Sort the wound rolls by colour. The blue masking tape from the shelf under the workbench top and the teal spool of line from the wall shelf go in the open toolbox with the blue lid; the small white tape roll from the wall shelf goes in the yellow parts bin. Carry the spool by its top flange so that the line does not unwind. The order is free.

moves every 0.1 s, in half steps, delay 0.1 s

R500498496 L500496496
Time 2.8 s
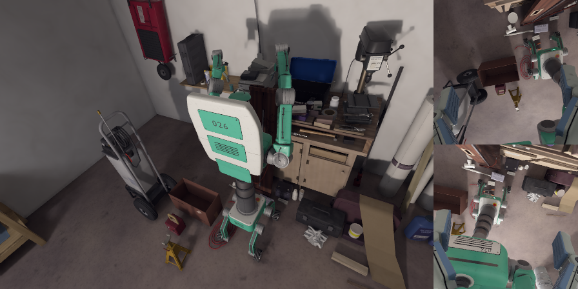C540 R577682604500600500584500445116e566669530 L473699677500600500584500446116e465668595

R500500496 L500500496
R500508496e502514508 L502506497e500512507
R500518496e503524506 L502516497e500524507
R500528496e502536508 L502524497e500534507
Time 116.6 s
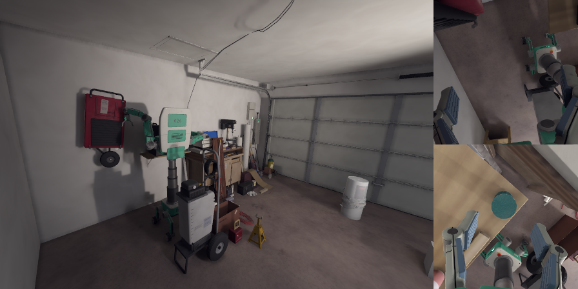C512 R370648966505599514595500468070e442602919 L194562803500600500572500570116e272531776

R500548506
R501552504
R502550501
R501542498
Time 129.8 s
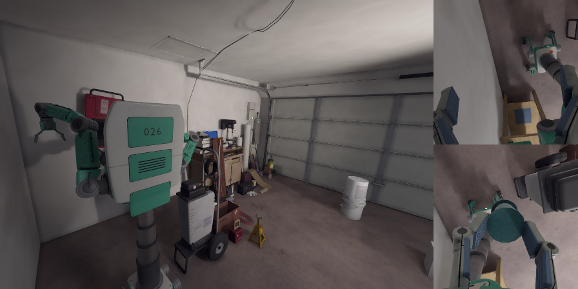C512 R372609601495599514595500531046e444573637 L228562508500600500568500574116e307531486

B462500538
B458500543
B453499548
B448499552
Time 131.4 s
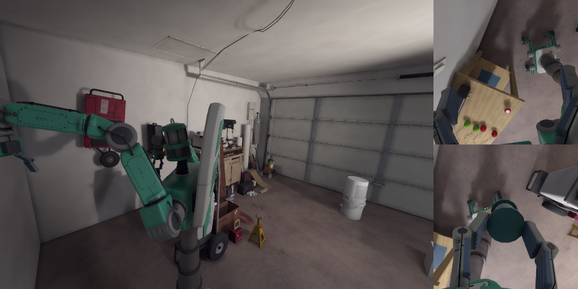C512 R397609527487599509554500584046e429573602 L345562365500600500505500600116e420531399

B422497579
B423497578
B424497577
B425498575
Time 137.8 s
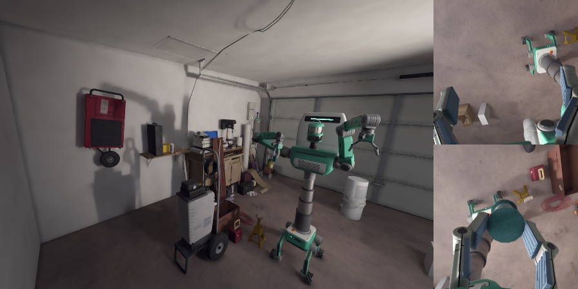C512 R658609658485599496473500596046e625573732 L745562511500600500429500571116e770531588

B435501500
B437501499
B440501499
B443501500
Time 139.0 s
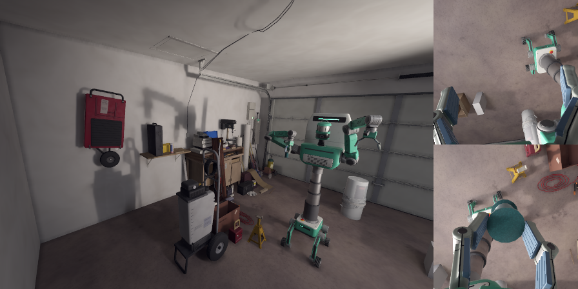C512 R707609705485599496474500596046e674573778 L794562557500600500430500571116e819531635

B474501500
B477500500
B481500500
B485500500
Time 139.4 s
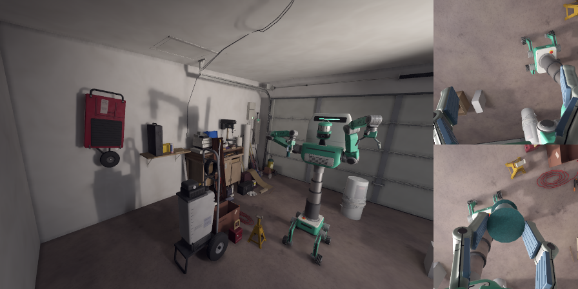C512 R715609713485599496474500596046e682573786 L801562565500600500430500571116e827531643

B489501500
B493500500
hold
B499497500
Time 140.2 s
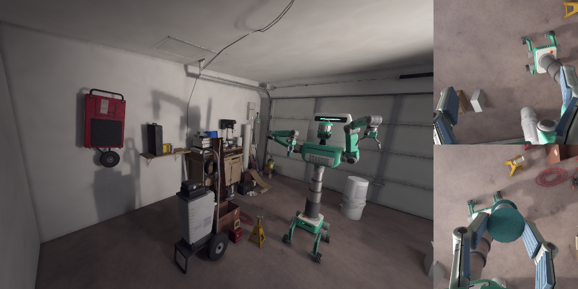C512 R718609717485599496474499596046e684573792 L804563569500600501430499571116e829531649

B501461500
B500454500
B500449500
B501444500
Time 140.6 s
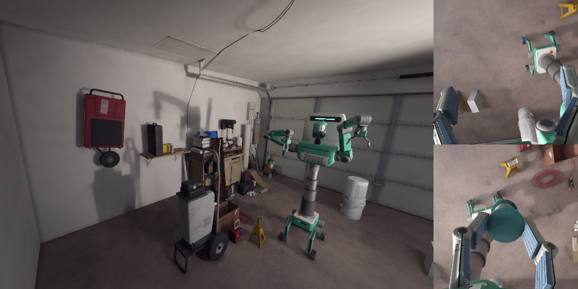C512 R706609729485599496474500596046e673574805 L792562581500600500430500571116e817531660

B501440500
B501435500
B501431500
B501428500
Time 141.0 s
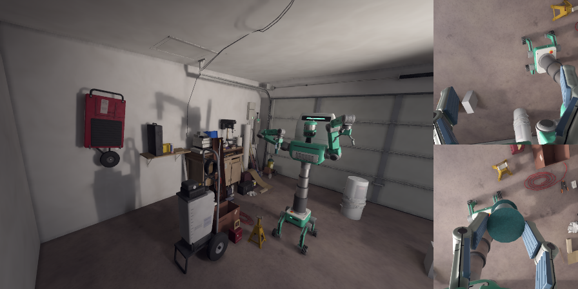C512 R689609746485599496474500596046e655573821 L775562599500600500430500571116e800531678

B501426500
B501425500
B501424500
B501424500
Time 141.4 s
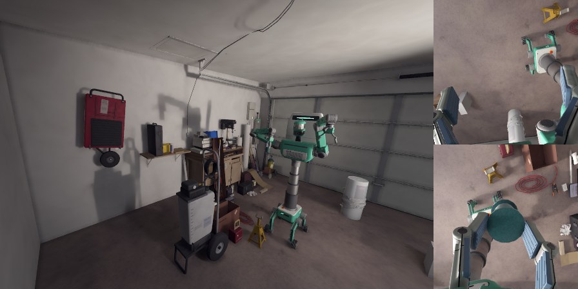C512 R667609768485599496474500596046e633573843 L753562621500600500430500571116e778531699

B502425500
B502427500
B501430500
B501433500
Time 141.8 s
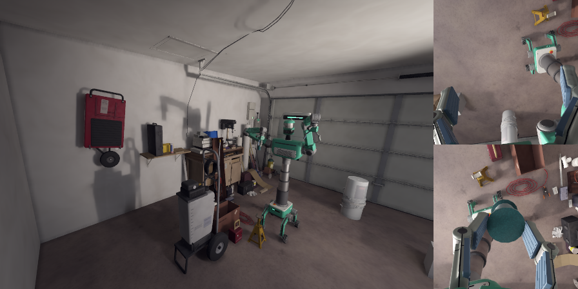C512 R644609790485599496474500596046e611573864 L730562643500600500430500571116e756531720

B501437500
B501441500
B500446500
B501452500
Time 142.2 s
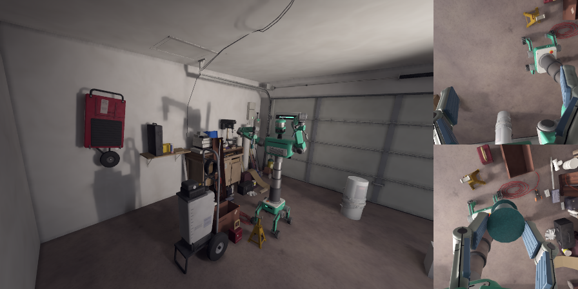C512 R625609809485599496474500596046e592573882 L711562662500600500430500571116e738531739

B501458500
B501465500
B500472500
B500479500
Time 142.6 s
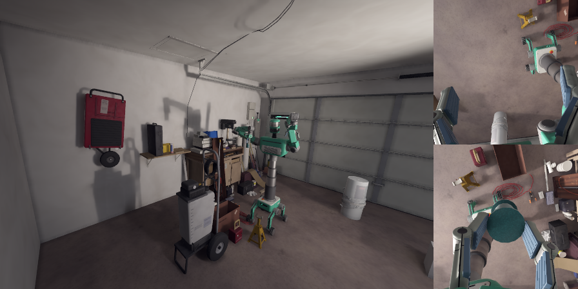C512 R612609822485599496473500596046e580572894 L698562675500600500430500571116e725531751

B500487500
B500494500
hold
hold
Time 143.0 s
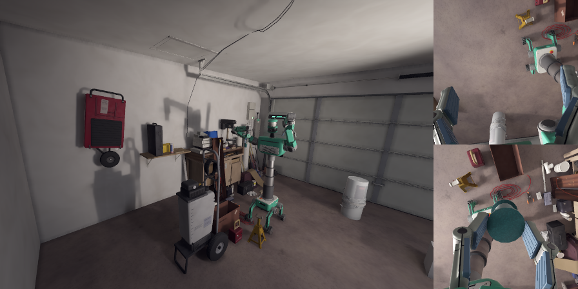C512 R608609827485599496473500596046e575572898 L694562679500600500430500571116e721531755

hold
hold
hold
R484508518500504500500 L498496506
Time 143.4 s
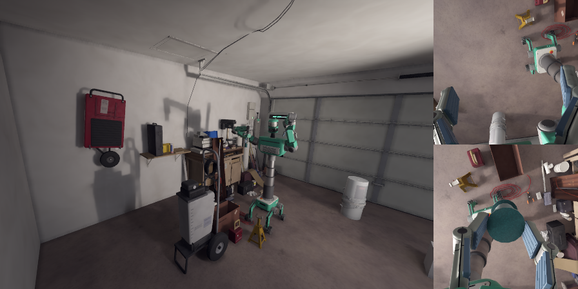C512 R609609825485599496474500596046e575572899 L695562678500600500429500571116e721531756

R469520530500510500500
R452534544500516500500
R443542555500518500500
R434548561500520500500
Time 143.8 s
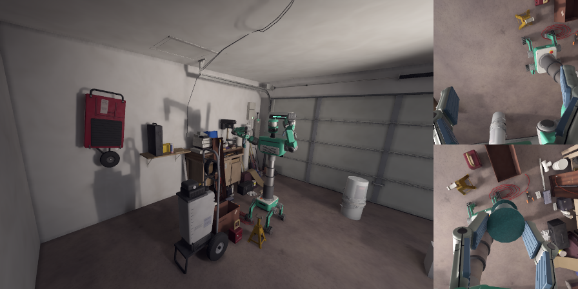C512 R603613831485599497480500598046e575578907 L694562678500600500430500571116e720531756

R432548562499522502500
R432550562501524503500
R432550562502522501500
R432548562502522501500
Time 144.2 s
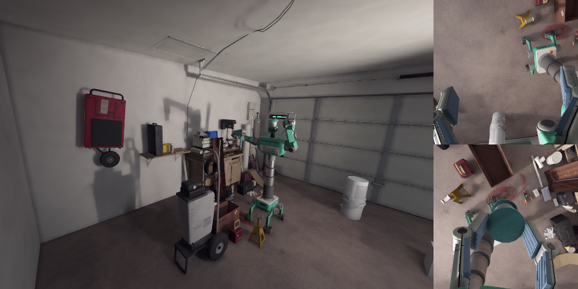C512 R588624844485599499495501600046e577592924 L694562679500600500430500571116e720531756

R432548562499522502500
R431546564499524502500
R434546567501524503500
R437544572501524503500
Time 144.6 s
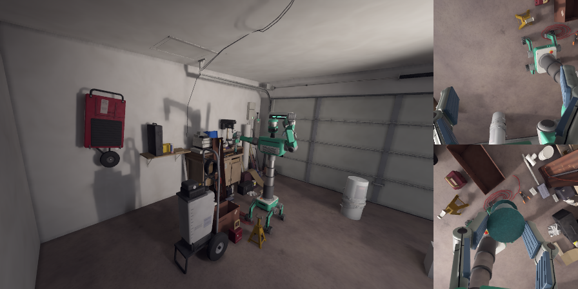C512 R573635857486599501511501599046e584604938 L694562678500600500430500571116e720531756

R440542575499526502500
R447538582500526500500
R451534587502528501500
R456532593501528503500e550530541
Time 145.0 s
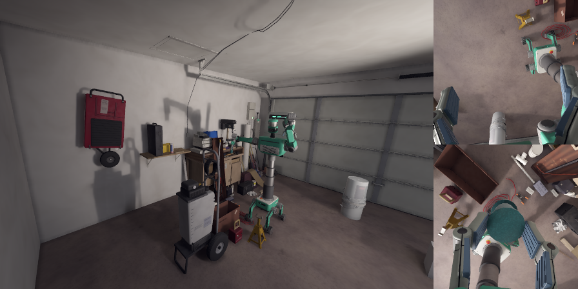C512 R560645873486599503529501596046e593614948 L694562678500600500430500571116e720531756

R461528597501528503500
R470522600502528501500
R476516602500530500500
R484512604499530502500
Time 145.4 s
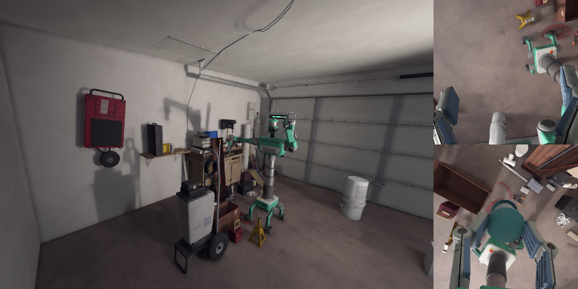C512 R552652893487599507547500588046e604621957 L694562678500600500430500571116e720531756

R489510608501530503500e557516531
R495506608502530501500e559490533
R501502608502530501500e557476531
R508496607502528501500e560474530
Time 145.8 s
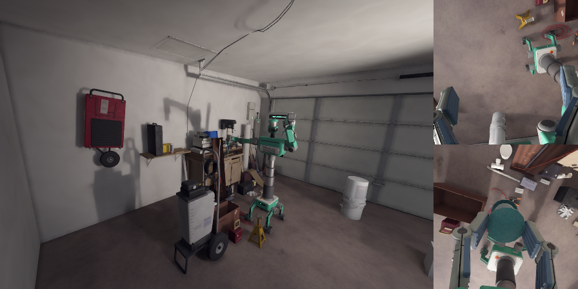C512 R549655915489599509565500576046e617624964 L694562679500600500430500571116e720531756

R512494609501528503500e557476525
R513494609500528500500e554472521
R514492607500528500500e551476518
R514492607502526501500
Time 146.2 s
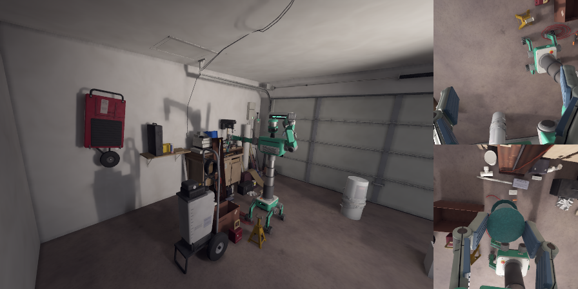C512 R550655938491599511579500561046e629619969 L695562678500600500430500571116e720531755

R516492608502526501500
R516490608502528501500
R518490609502530501500
R521486605500530500500e523482505
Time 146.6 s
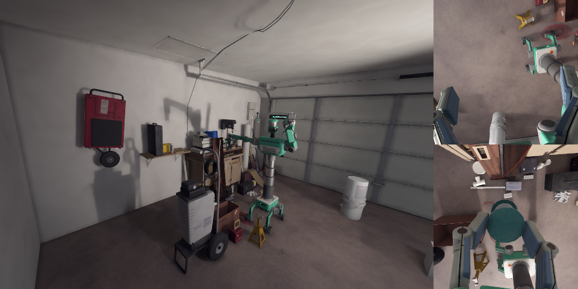C512 R553654960493599513590500544046e638618971 L694562678500600500430500571116e720531755

R523478604500532500500e523464505 L504498499
R529470601502534501500e520468504
R532464598502536501500e511478504
R535456593502536501500
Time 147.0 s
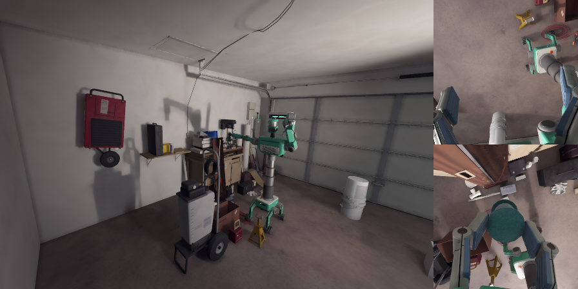C512 R557651982497599514597500523046e643613973 L695562678500600500430500571116e720531755

R537450587502536501500e506464500
R542448580502538501500e506452500
R543444577502538501500e505454497
R543442575502538501500
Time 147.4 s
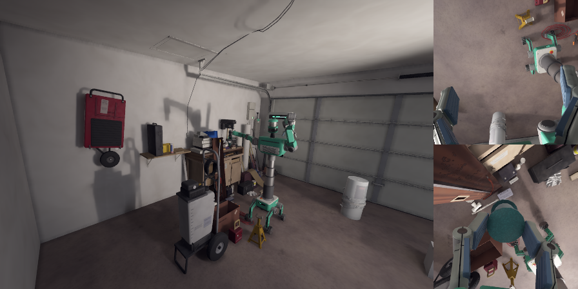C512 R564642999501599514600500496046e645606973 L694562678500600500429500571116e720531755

R543442575500538500500
R542442572500538500500e482450492
R542444572502536501500e480446490
R543444570503536499500
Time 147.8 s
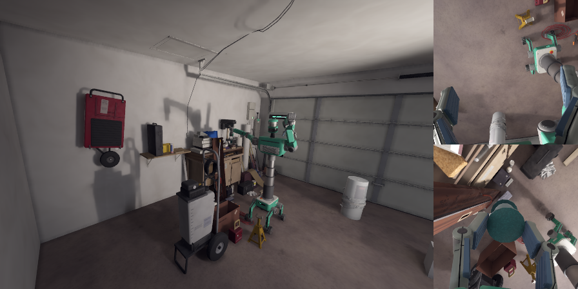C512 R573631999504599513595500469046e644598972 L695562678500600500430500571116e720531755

R538448565502532501500
R530460550502526501500
R523472534502518501500
R514484517
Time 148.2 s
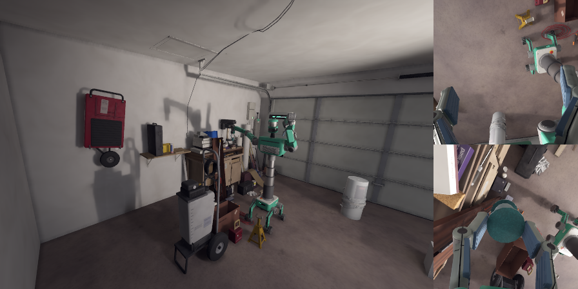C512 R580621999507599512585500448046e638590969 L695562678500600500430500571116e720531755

R506492506501502498500
hold
hold
hold
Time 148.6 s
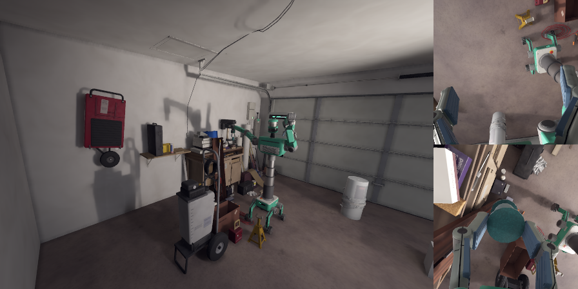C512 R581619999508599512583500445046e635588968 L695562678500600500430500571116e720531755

B502494500
R505496497 B505484501
B509471501
B512459502
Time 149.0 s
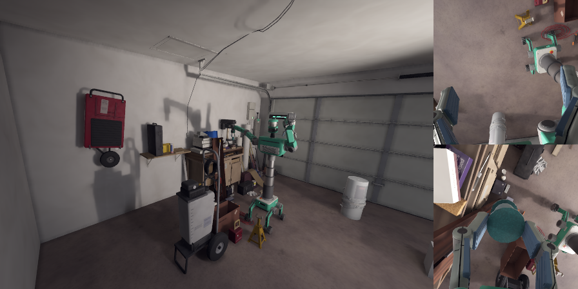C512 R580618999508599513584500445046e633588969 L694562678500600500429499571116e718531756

B514448502
B516441502
B518437502
B519436503
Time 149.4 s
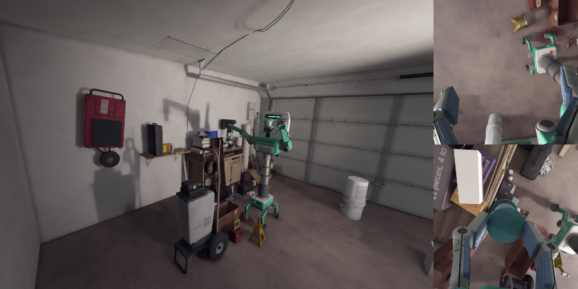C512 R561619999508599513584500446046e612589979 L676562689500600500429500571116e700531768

B519437503
B518441502
B517446502
B514453502
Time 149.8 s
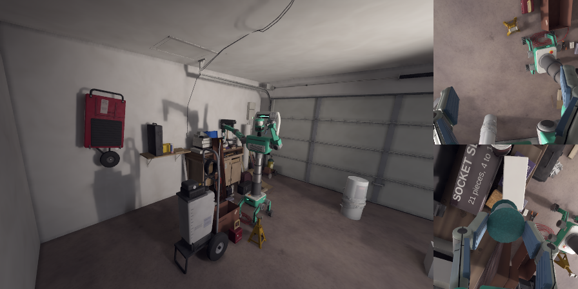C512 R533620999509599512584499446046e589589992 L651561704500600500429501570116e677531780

B511461501
B508472501
B505485501
B501492500
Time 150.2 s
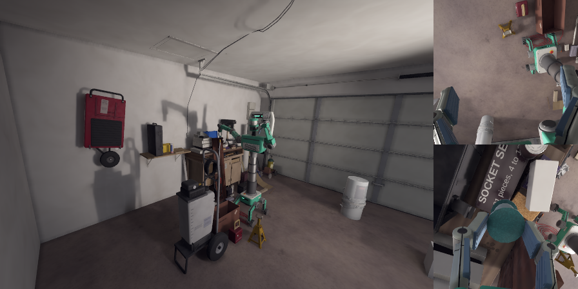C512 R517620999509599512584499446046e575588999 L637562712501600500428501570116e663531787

R512488489501500503500 B497487500
B494473501
R499506504 B492457501
B490445501
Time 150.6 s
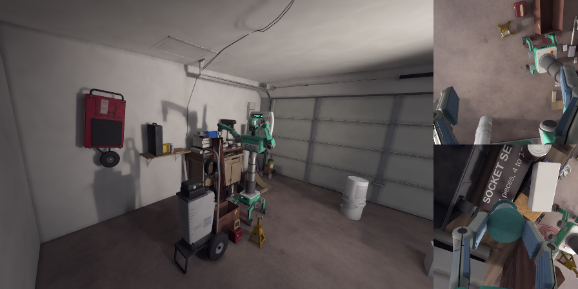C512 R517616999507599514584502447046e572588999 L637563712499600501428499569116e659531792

R475526526 B489438501
B489438501
B489443500
B490452500
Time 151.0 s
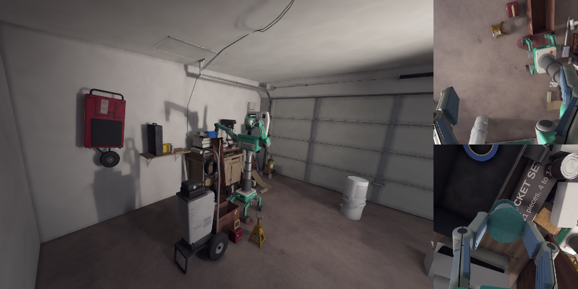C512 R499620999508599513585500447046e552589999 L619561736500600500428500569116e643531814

B492464501
B496478501
hold
hold
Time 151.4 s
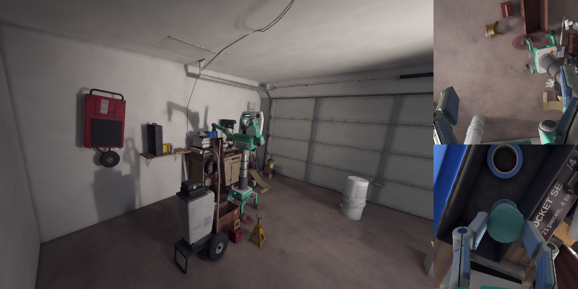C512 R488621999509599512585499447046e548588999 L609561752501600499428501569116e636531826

hold
hold
R497508503
hold
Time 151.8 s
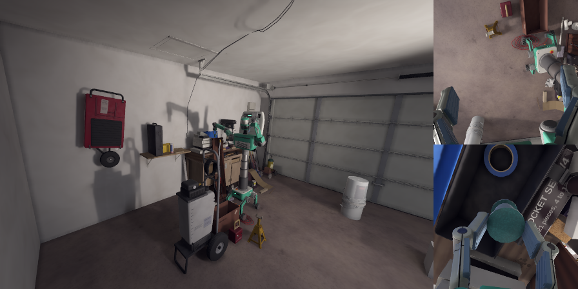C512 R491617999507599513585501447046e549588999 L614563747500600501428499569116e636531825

hold
hold
hold
hold
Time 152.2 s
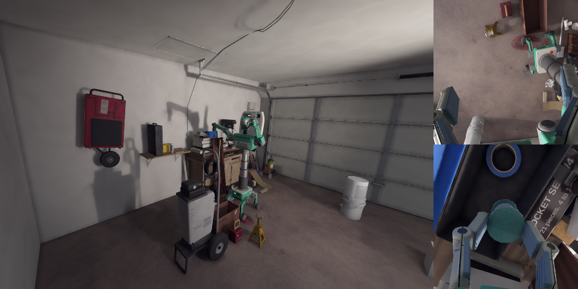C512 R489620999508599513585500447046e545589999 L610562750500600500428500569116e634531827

R508496494 L510500495 B500500500
R503516497
R497540501
R492568504 L499496504
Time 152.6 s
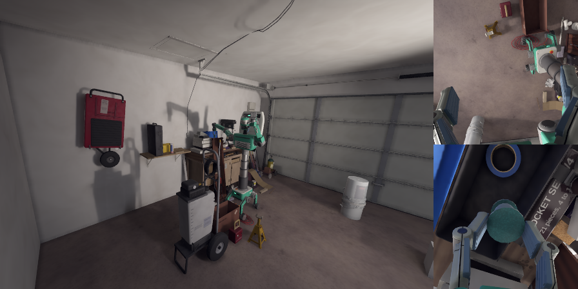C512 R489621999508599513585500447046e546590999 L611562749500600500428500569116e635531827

R493586502
R496594501
R497592501
R502590501
